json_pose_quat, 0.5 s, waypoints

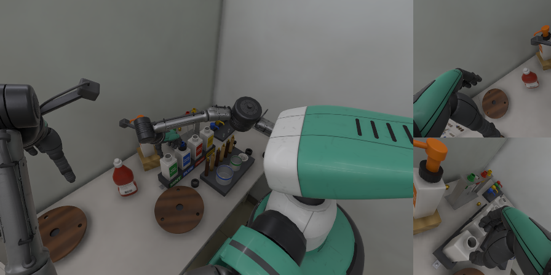R 542 41 221, -1 -2 -100, 30 -95 2, 52, tips 15 13 125, 21 82 127, 4 79 126, -12 72 120, -27 77 109. L 481 352 472, 0 -1 -100, -100 0 0, 96, tips 15 12 123, 21 -106 124, 4 -106 125, -13 -107 122, -28 -104 102. Base. Camera 97 348 800, 45 -57 -69, -74 -67 7
{"right": {"position": [0.542, 0.041, 0.221], "rotation": [0.011, 0.988, 0.153, -0.005], "gripper": 0.052, "thumb": [0.015, 0.013, 0.125], "index": [0.021, 0.082, 0.127], "middle": [0.004, 0.079, 0.126], "ring": [-0.012, 0.072, 0.120], "little": [-0.027, 0.077, 0.109]}, "left": {"position": [0.481, 0.352, 0.472], "rotation": [0.003, 0.707, -0.707, 0.003], "gripper": 0.096, "thumb": [0.015, 0.012, 0.123], "index": [0.021, -0.106, 0.124], "middle": [0.004, -0.106, 0.125], "ring": [-0.013, -0.107, 0.122], "little": [-0.028, -0.104, 0.102]}, "base": [0.000, 0.000, 0.000]}

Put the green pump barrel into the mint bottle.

{"right": {"rotation": [0.009, 0.988, 0.152, 0.000], "gripper": 0.096, "thumb": [0.015, -0.012, 0.123], "index": [0.023, 0.105, 0.125], "middle": [0.007, 0.106, 0.125], "ring": [-0.010, 0.040, 0.070], "little": [-0.021, 0.038, 0.062]}, "left": {"rotation": [0.000, 0.707, -0.707, 0.000]}}
